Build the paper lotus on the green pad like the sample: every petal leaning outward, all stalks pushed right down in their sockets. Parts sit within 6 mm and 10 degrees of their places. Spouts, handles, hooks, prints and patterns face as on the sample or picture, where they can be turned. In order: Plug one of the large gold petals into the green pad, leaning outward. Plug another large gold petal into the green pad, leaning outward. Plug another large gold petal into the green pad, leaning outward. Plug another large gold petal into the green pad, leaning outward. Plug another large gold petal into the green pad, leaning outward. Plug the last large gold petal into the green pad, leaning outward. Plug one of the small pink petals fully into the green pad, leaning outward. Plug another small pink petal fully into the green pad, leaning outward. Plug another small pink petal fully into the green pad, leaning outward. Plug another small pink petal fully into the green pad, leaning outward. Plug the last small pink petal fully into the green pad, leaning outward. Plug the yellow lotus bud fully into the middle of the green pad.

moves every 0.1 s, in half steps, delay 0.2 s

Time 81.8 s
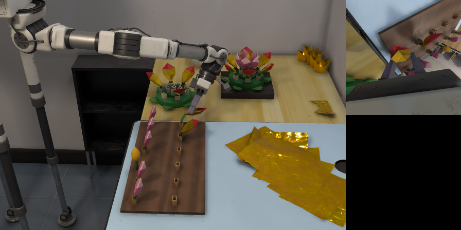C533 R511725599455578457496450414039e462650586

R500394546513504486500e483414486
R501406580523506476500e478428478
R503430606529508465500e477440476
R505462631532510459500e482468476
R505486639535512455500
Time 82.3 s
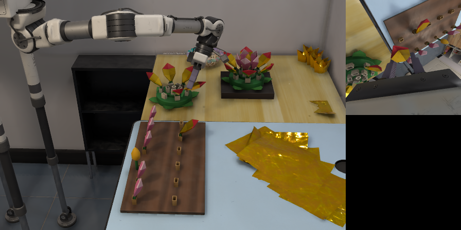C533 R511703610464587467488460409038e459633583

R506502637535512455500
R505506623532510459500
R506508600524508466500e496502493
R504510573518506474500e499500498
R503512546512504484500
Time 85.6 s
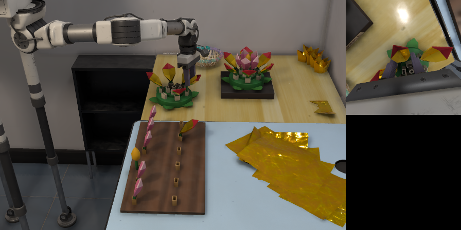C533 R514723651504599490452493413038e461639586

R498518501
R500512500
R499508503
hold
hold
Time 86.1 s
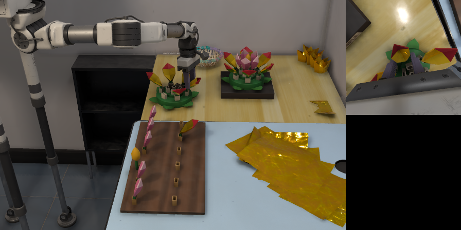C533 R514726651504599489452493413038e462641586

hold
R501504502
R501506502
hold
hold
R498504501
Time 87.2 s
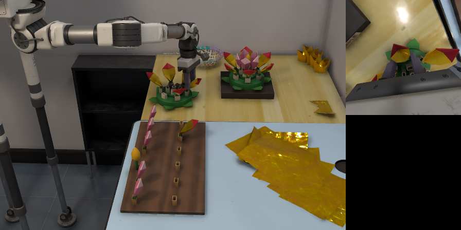C533 R514727651504599489452492413038e462642587

hold
hold
hold
R500490500e498486501
R500476500500500500504
R501452502
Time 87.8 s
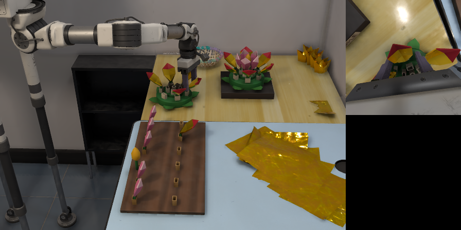C533 R514727651503599490452493413062e462642587

R500432500
R498410492500498500500e487454485
R497400474503496501500e479446471
R493422435504490503500e465452442
R489460398505484504500e455476415
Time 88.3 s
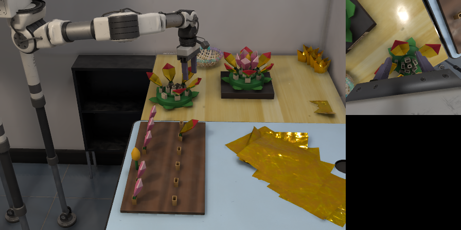C533 R514712650504599490453493412066e460635585

R487490374505482504500e449496405
R486498370506480506500e443502406
R486502370506480506500e439504413
R486500370506480506500e439506420
R485504371503480505500e438510427
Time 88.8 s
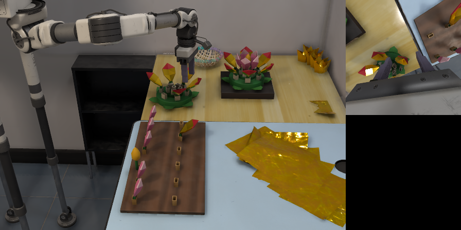C533 R511704623501600495466496406066e449629566

R485506371503480505500e441512437
R484512374503480505500e443516443
R487514379504482507500e447516452
R488520397503484505500e459518464
R491526418502488503500e472518475
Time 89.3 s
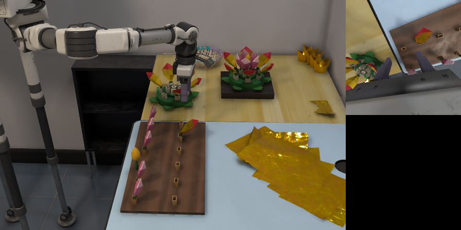C533 R507705592498600499483499401066e434631548

R495530446501490502500
R497526467501494502500
R498522485
R498516492
hold
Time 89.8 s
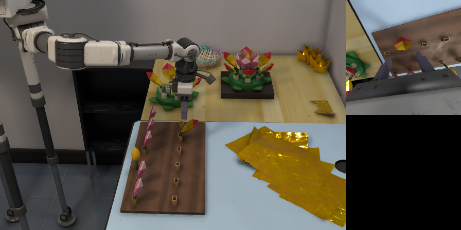C533 R506711576495600501492501400066e427636541

R500502500
hold
hold
hold
R500506500
R501514502
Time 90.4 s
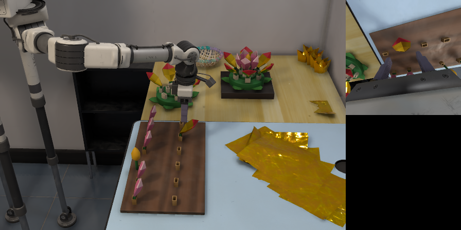C533 R506713575495600501492500400066e427637541

R499530503
R499542503
R500550500e508522502
R502548499
R500538500
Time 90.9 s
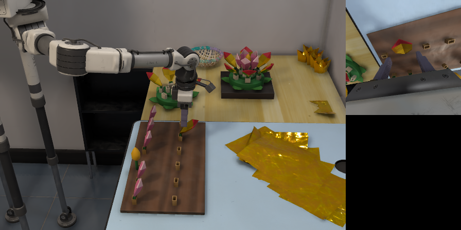C533 R505719576495600501492500400066e427640541

R498528501500500500487
R500518500
R500510500
R501504502
hold
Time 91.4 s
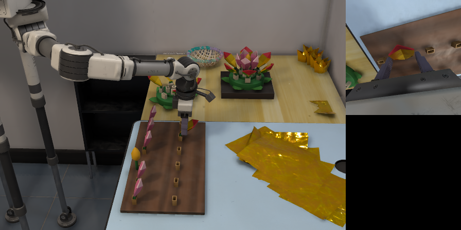C533 R506727576495600501492500400055e428645541

R500502500500500500497
hold
R500500500500500500495
hold
hold
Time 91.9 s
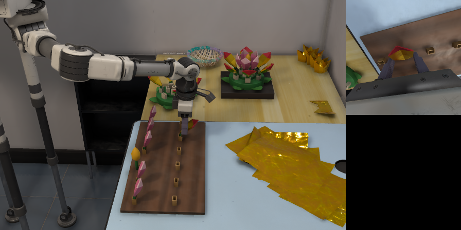C533 R506727576495600501492500400049e428645541

hold
R500500500500500500497
hold
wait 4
R500490500
R500476500500498500500
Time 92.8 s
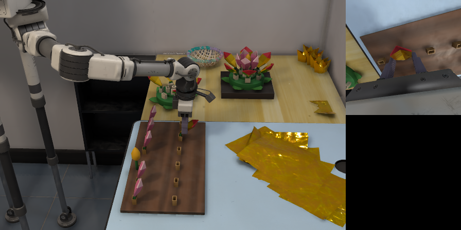C533 R506727576495600501492500400044e428645541

R499452503500494500500e496470500
R498432508500486500500e494458501
R493414525500460500500e492452502
R487412542500430500500e496458505
R483428555500406500500e498468505
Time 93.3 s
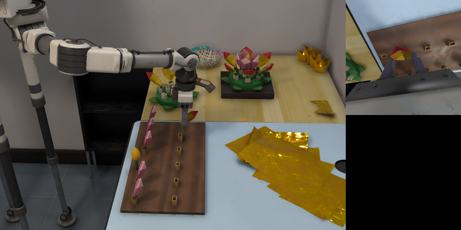C533 R505717577495600500499500400044e428640541

R481448561500396500500e504480507
R482466565500390500500e507488508
R481476568500388500500e509494508
R481484568502388499500e512500509
R480488566502390499500e515504510
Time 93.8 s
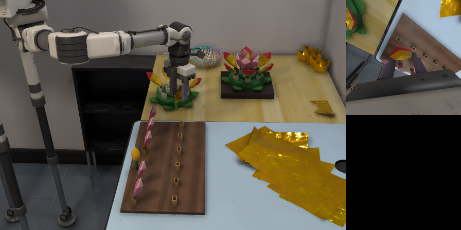C533 R501702591497600497574500432044e428633543

R482492565502390499500e514508508
R480496566500390500500e518510511
R481498568501388502500e521512513
R481500568501388502500e522512515
R480502566503388501500e523514517
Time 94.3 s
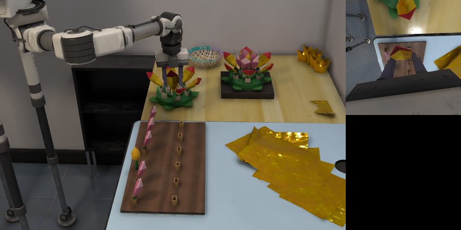C533 R496700608501600497598500521044e431634545

R480502566503390501500e524514519
R480500566501390502500e529514523
R478502567501390502500e531516526
R479502569501388502500e533516530
R480504566500390500500e531512531
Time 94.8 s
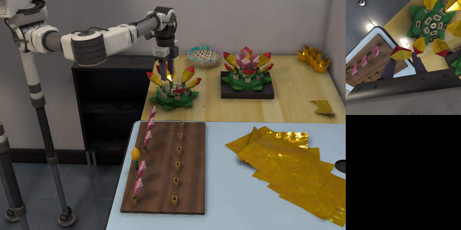C533 R491700624501600499539500592044e438637550

R482504563500396500500e533514534
R481506556500404500500e529514532
R484504546501422502500e525512527
R489506534500442500500e517504522
R494506522500462500500e512502516
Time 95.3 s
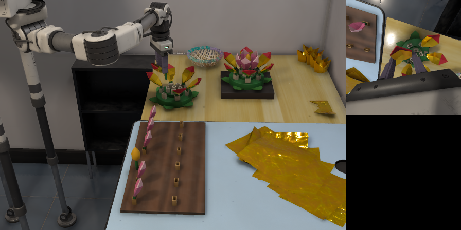C533 R486701640501600500452500588044e446640558

R496508514500478500500e508506509
R498506505500490500500
R499508503
hold
R500502500
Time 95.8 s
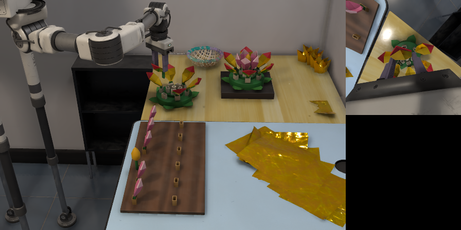C533 R485703644500600500432500573044e448642561

hold
hold
R499506498497500499500
R499516498496500497500
R499534498496500497500
R499552498
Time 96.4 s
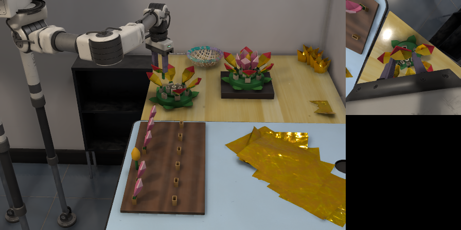C533 R485704644501600499432501573044e448642561

R500558500
R500554500e503524501
R502542499e502514503
R501532497
R500528500
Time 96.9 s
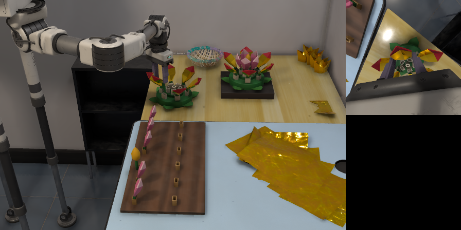C533 R484716644501600498432502574044e449648562

R500520500
R500518500
R500514500
hold
hold
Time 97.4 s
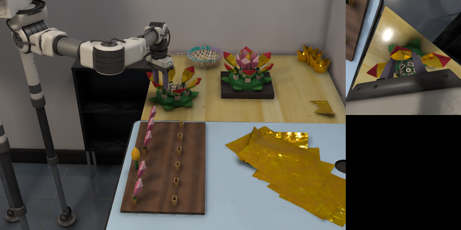C533 R485722644501600498432502574044e449651562

hold
R500506500
R500512500
R500518500
R502518499
R502516499
